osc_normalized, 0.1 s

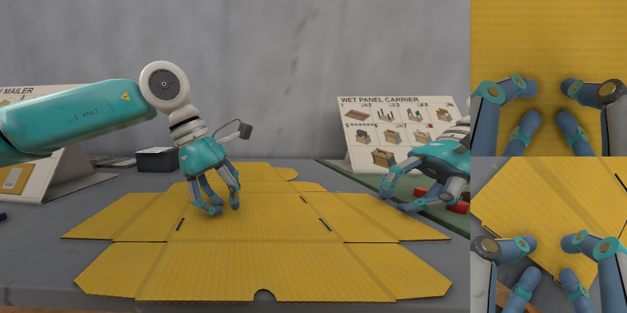R 441 -305 22, 1 64 -77, 100 -1 1, 32, tips 0 -23 123, 23 0 123, 0 22 123, -19 0 122. L 441 18 18, 2 -41 -91, -71 -65 28, 29, tips 0 23 123, 22 0 123, 0 -19 121, -19 0 121. Base. Head 0 12. Camera 170 0 162, 98 0 -21, 0 -100 0

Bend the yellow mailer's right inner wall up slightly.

[-0.004, 0.006, 0.000, 0.000, 0.000, 0.000, 0.50, 0.000, 0.000, 0.000, 0.000, 0.000, 0.000, 0.000, 0.000, 0.000, -0.006, 0.000, 0.000, 0.000, 0.000, 0.000, 0.000, 0.000, 0.000, 0.46, 0.000, 0.000, 0.000, 0.000, 0.000, 0.000, 0.000, 0.000, 0.000, 0.000, 0.000, 0.000, 0.000, 0.000, 0.000, 0.000, 0.000]
